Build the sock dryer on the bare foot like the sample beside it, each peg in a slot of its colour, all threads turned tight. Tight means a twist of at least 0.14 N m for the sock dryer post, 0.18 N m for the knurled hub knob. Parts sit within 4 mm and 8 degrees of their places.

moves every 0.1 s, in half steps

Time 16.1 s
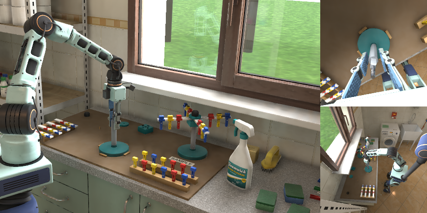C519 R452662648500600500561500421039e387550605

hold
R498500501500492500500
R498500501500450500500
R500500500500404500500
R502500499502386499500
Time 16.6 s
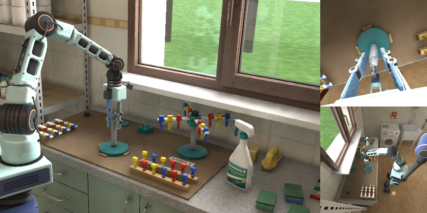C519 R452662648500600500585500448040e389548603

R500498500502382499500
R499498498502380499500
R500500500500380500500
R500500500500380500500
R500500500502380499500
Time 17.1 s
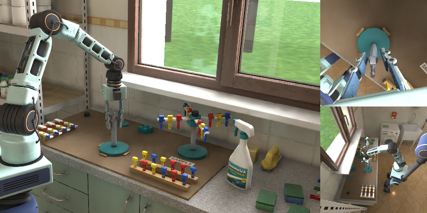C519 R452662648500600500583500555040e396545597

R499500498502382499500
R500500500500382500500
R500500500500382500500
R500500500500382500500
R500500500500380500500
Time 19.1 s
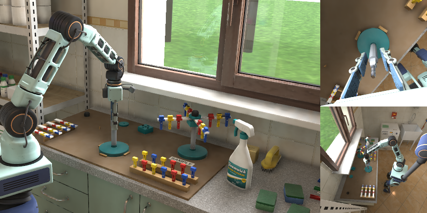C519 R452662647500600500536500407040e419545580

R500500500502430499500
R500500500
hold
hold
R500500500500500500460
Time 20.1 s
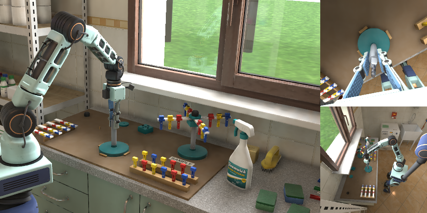C519 R451662648500600500563500422023e420545579

R502500499498508501500
R502500499498550501500
R502500499500596500500
R500500500500616500500e469492519
R500500500500618500500
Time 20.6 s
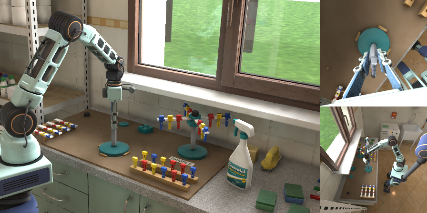C519 R452662648500600500508500400023e417545582

R500500500500620500500
R500500500500622500500
R500500500498620501500
R501500502498618501500
R501500502498618501500
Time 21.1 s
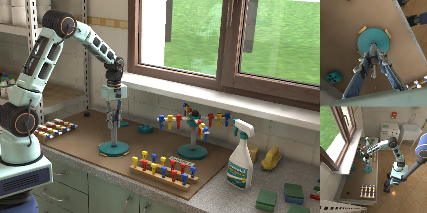C519 R451662647500600501413500450023e411544586

R501500502498618501500
R501500502498618501500
R501500502498620501500
R504500503500618500500
R504500503500618500500
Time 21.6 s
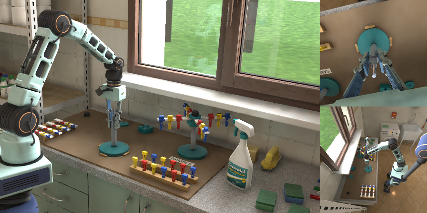C519 R451662647500600500417500556023e406544590

R504500503500618500500
R504500503500618500500
R503500501500620500500
R503500501500618500500
R504502500499620498500e473506522
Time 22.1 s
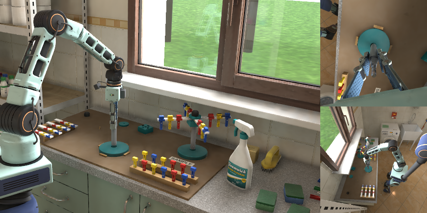C519 R451662647499600500515500599023e400544593

R504502500497620499500
R504502500498620501500
R504502500498616501500
R503502498497620499500
R502502499497620499500
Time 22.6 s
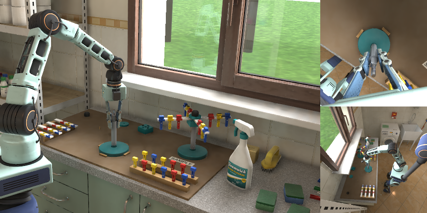C519 R451662648500600501596500529023e394546599

R502502499498620501500
R502502499498620501500
R502502499498620501500
R502502499498610501500e461526540
R502502499498570501500
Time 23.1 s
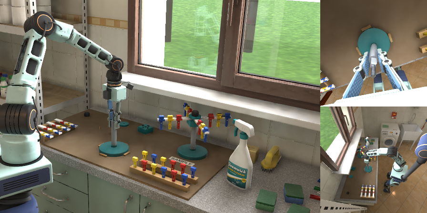C519 R452662648500600501569500428023e386550606

hold
hold
R500502500500500500500
hold
R500502500500500500517
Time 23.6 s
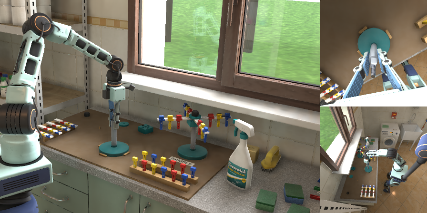C519 R452662648500600500561500421023e384551607

hold
hold
hold
R500500500500492500500
R500500500500452500500
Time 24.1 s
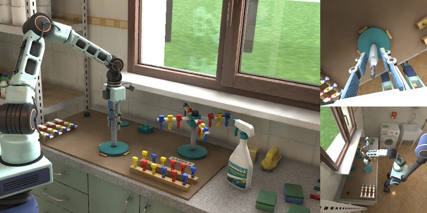C519 R452662647500600500566500425040e385551607

R500500500500410500500
R500498500500392500500
R500498500502390499500
R500500500502390499500
R499500498500388500500
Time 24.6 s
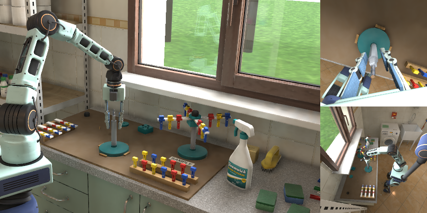C519 R452662647500600500599500516040e391547601

R500500500500388500500
R500500500502388499500
R500498500502390499500
R500498500500388500500e518496488
R500500500500388500500
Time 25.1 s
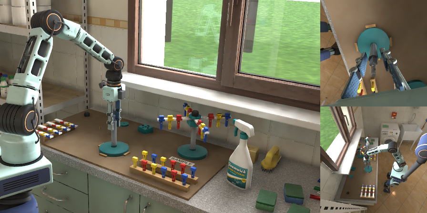C519 R452662647500600500533500594040e397545596

R500500500500388500500
R502500499500390500500
R500500500500390500500
R500500500501390502500
R500500500501390502500
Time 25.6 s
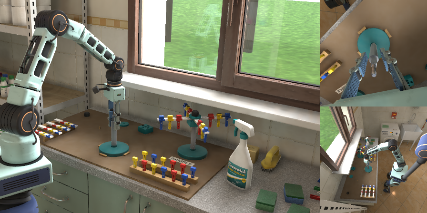C519 R452662647500600500435500576040e403544592

R500500500500388500500
R500500500502390499500
R500500500502388499500
R500500500500390500500
R500500500500388500500
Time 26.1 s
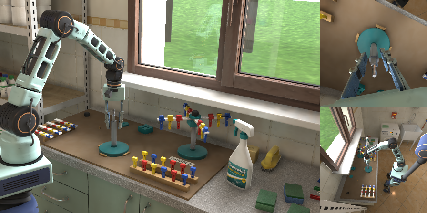C519 R452662648500600500402500481040e408544588

R500500500500388500500
R500500500500388500500
R500500500500390500500e513500490
R500500500500388500500
R500500500500388500500
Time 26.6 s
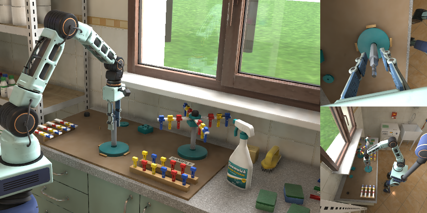C519 R452662648500600500469500405040e413544585

R502500499502388499500
R500500500501390502500
R499500498500388500500
R500500500500396500500
R500500500500434500500
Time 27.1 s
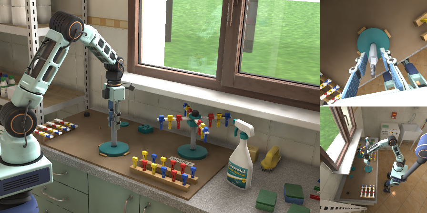C519 R452662647500600500562500421040e419545581

hold
hold
hold
R500500500500500500460
hold
hold
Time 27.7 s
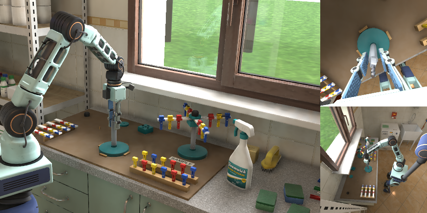C519 R452662648500600500565500424028e419545580

hold
hold
hold
R502500499500526500500
R501500497500570500500
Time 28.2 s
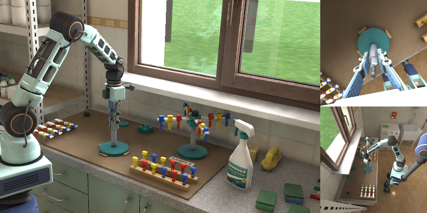C519 R452662648500600500553500415023e419545581

R502500499500602500500
R500500500500614500500
R500500500500614500500
R500500500500614500500
R500500500500612500500
